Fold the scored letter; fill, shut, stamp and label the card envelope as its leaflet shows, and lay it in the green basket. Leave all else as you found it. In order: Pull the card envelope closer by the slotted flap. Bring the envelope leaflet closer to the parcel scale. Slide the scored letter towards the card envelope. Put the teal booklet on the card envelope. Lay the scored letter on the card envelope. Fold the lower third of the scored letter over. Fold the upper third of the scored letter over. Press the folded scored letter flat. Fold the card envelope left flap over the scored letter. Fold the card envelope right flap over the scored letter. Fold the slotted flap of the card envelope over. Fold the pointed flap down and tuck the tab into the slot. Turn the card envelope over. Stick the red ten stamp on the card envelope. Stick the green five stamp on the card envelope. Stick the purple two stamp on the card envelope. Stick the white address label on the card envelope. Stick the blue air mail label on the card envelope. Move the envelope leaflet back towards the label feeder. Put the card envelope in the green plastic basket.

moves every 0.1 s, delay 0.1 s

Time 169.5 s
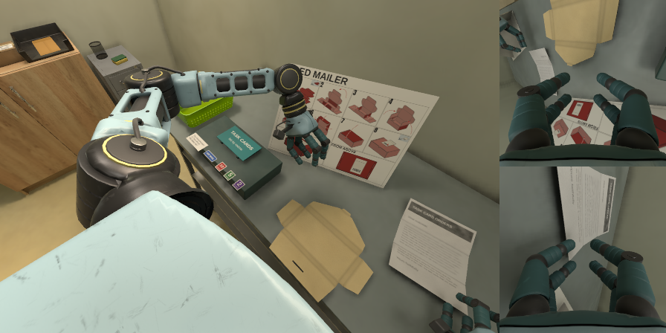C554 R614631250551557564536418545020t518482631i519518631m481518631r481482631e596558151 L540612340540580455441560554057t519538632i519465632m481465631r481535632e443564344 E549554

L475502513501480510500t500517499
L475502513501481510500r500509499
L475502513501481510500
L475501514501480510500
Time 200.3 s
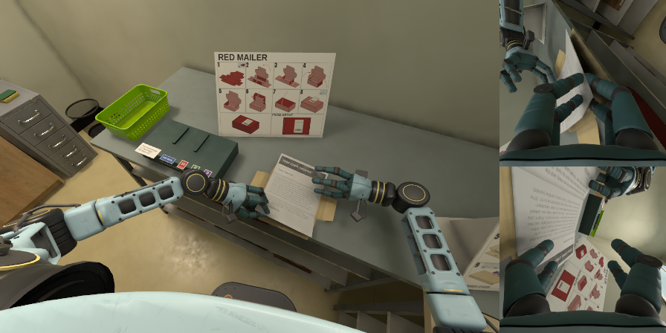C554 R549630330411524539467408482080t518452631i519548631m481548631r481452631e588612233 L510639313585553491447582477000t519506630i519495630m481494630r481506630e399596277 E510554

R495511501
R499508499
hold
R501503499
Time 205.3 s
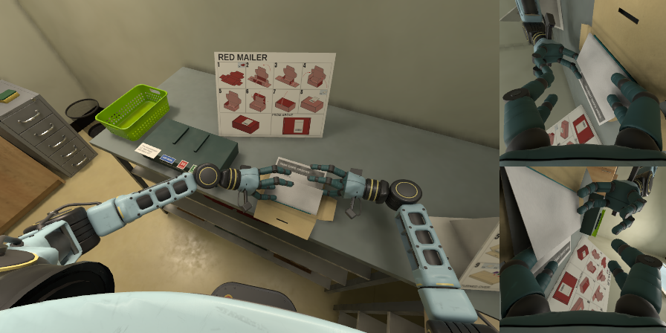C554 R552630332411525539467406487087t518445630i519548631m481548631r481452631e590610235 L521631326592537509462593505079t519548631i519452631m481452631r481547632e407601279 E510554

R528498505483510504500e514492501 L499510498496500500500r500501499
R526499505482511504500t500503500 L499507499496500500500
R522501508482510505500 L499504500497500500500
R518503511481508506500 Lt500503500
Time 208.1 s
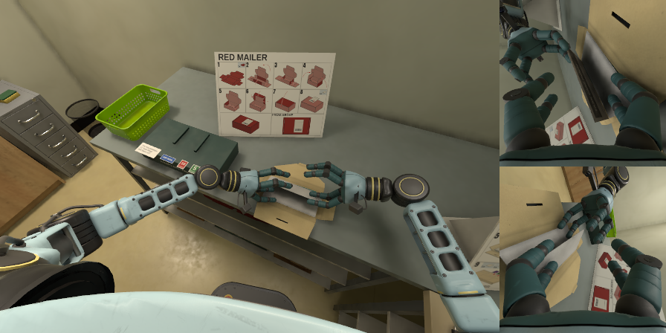C554 R543625323411536529477411540079t518452631i519548631m481548631r481452631e596607231 L521634326593537507463593500079t519547631i519452631m481452631r481548631e408601280 E510554

L500495496
L497494493499501500500
L484494495492504500500t500504499i500501500m500502500r500500501
R499500498t500499500 L472493500486508501500t500493501i500508501m500508501r500491501
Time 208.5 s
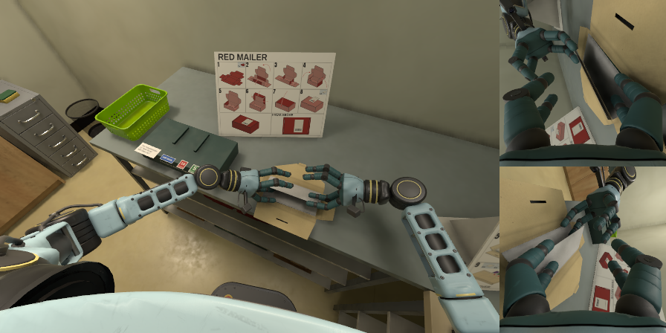C554 R543626323411536529477411539079t519452631i519548631m481548631r481453631e596607230 L521632325592538506462593499087t519555630i519452631m481452631r481553631e406600279 E510554

R497502495506500497500 L469491507487511505500t500483502i500517500m500517500r500481501
R495506491511500495500 L475491510492512510500t500495501i500498500m500498500r500497500
R495508488515500493500r500498500 L480492512496513513500
R494509487517500493500 L483492512497514515500
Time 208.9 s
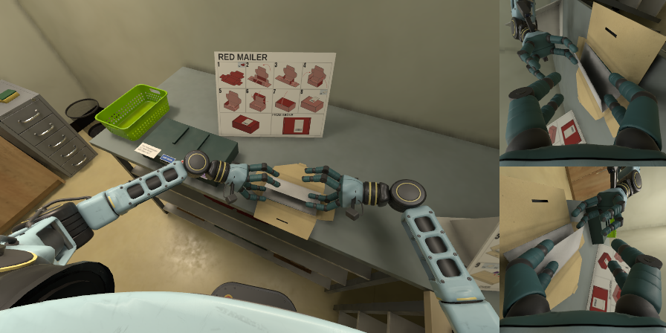C554 R542627321413537532473409532080t519452631i519548631m481548631r481453631e595608225 L511630327589544489455589492070t519545632i519459632m481459632r481543632e405595284 E510554

R494510488517500492500 L483493513497514516500
R494511488517500492500r500499500 L484493512497513515500
R495512489515500493500r500501500 L488495509498509511500
R496512490511500495500r500501500
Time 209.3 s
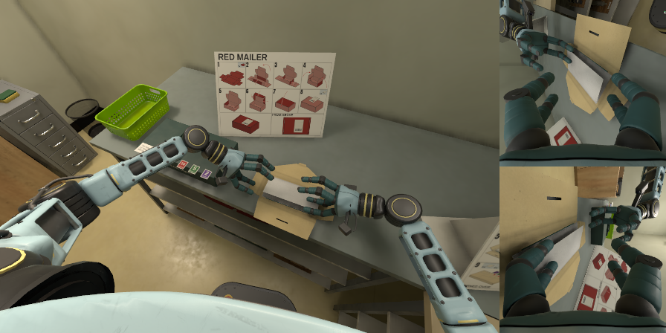C554 R540631317416538540464407513080t519451631i519548631m481548631r481452631e593609218 L505628331577558474439579497080t519548631i519452631m481453631r481548631e408590292 E510554

R499510495502500499500
R501506500494500503500
R502503502492500504500t500499500r500499500
hold
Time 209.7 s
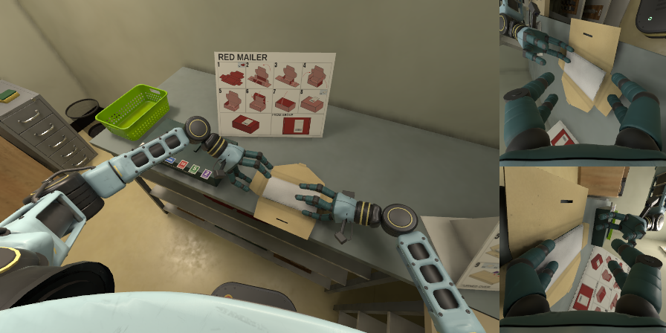C554 R540634316417537541464407511077t518454631i519548631m481548631r481453631e592609218 L504627332574560472437577499080t519548631i519452631m481453631r481548631e409590294 E510554

R500501500t500497500
Rt500496500
Rt500496499r500497500
Rt500495499r500496500 L499500499501501500500t500495500i500506500m500506500r500495500
L494505501503504498500t500489500i500512500m500512500r500489500
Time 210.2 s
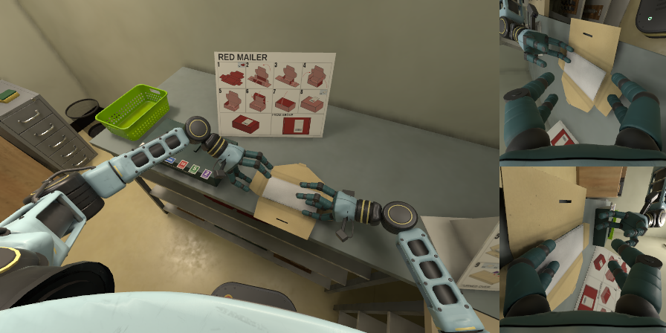C554 R540634316416537540465407513077t518454631i519548631m481548631r481454631e593609218 L504627332574560472437577499080t519548631i519452631m481453631r481548631e409590293 E510554

Rt500495499r500495499 L489510504506507496500t500489500r500489500
Rt500494499 L485514506508509495500t500489500i500512500m500512500r500489500
Rr500495499 L484515506509510494500t500488500i500512500m500512500r500489500
Rr500494500 L484517506509511494500t500488500i500512500m500512500r500488500
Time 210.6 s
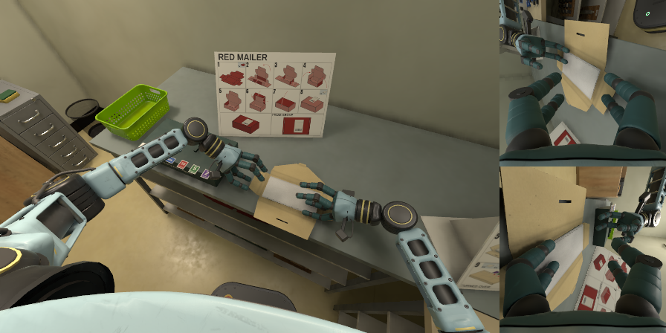C554 R540634316416537540465407513078t518454631i519548631m481548631r481454631e593609218 L501631333575559470441580509053t519534631i519466631m481466631r481535632e409591292 E510554

Rt501494500 L485519506508511494500t500488500i500512500m500512500r500488500
L490520504506507496500t500494500i500506500m500506500r500494500
Rt501494499r500494499 L496520501t500495500i500505500m500505500r500494500e505502502
Rt500493499 L500517499501501500500t500496499i500505499m500505499r500494499e505502501
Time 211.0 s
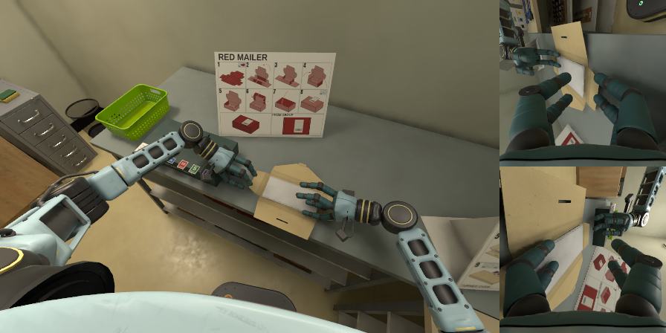C554 R540634316416537540465407513078t519453631i519548631m481548631r481453631e593609218 L496638335575557466448582523029t519522631i519477631m481477631r481524632e411593292 E510554

L502514498t500493498i500511497m500510497r500489497
Rr500494499 L505514497t500500499i500501500m500501500r500498500
L508512496t500502501
L510510494t500503501m500496501
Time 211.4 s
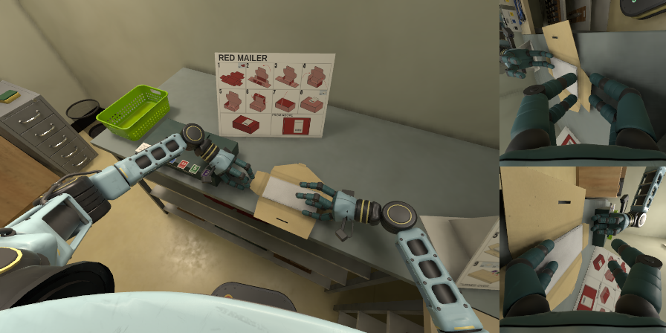C554 R540634317416537540465407513079t518452631i519548631m481548631r481452631e592609219 L497641336572561468445579525019t519518630i519483630m481483630r481517630e412593294 E510554

Rt501493499 L508505496
L507500495r500501500
Rr500494499 L507498495
L506495495
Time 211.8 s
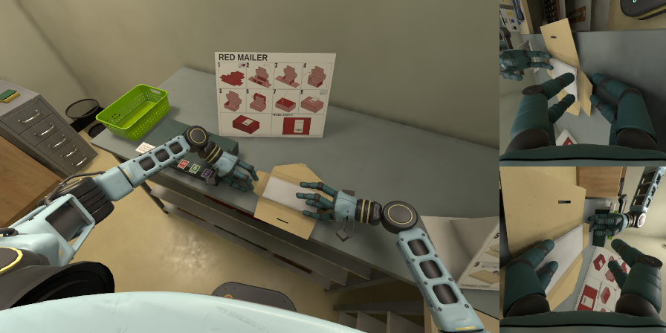C554 R541634317416538540465407513079t519452631i519548631m481548631r481452631e593609219 L499641335573560467445580525023t519520631i519480631m481480631r481520631e413593293 E510554

L505493496
Rr500493499 L506490495
L508489495
L510489494r500497500
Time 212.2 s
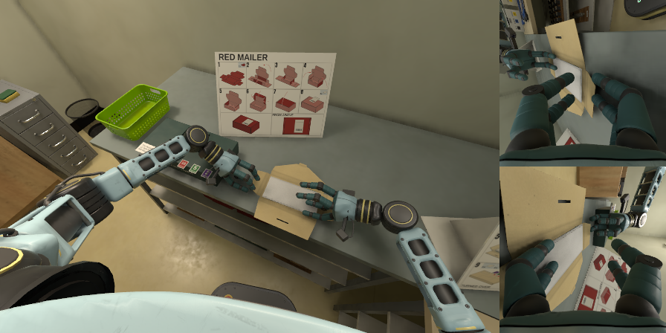C554 R541634316416538540465407513079t519452631i519548631m481548631r481452631e593609218 L500639334574558467447581524023t519520631i519480631m481480631r481522631e413593293 E510554

Rt500493499 L510489495500500500500
L509491495502500504500
L509494495504500509500
Rt500492500 L509499495506500513500
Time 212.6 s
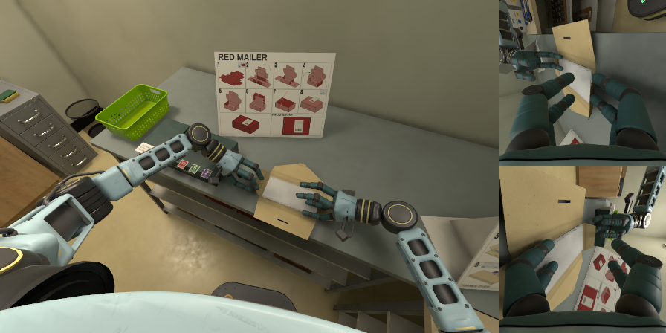C554 R540634316416537540465407513079t519452631i519548631m481548631r481452631e593609218 L503635332573560467445580525023t519520631i519480631m481480631r481520631e412592294 E510554

L508502496507500516500
Rr500493500 L506505497508500518500
L504506498508500519500
Rt499492498 L502506499509500519500
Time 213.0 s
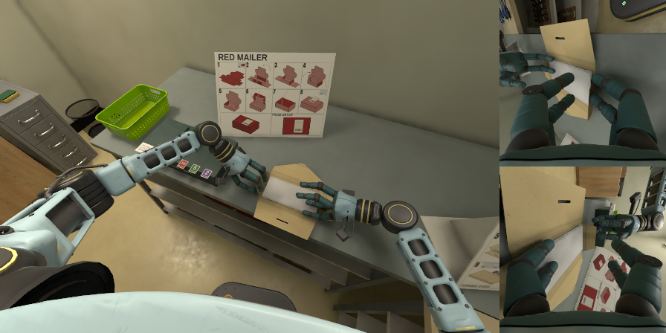C554 R540634316416537540465407513079t519452632i519548631m481548631r481452631e593609218 L505637331560576473431565531024t519520631i519480631m481480631r481520631e414589298 E510554

Rt500498499i500496500m500496500r500502500 L502505500509500520500
Rt500504499i500490500m500490500r500510500 L502504499509500520500
Rt500507500i500486500m500486500r500514500 L502503499509500519500e515489514
Rt500505500i500493500m500493500r500508500 L501501499506500513500r500500499
